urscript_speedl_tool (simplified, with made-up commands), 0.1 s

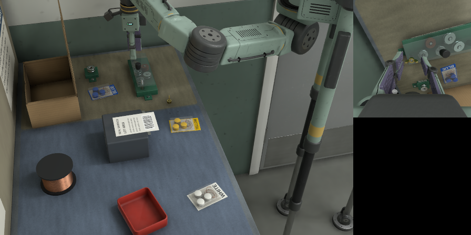R -143 829 1298, 0 100 0, -2 0 -100, 44. Base. Camera 895, 0 66 76, 100 0 0

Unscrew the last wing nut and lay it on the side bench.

speedl(in_tool([-0.004, 0.004, -0.005, -0.01, -0.01, 2.03]), a=5)
rq_move(162)
set_base([0.000, 0.000, 0.00])
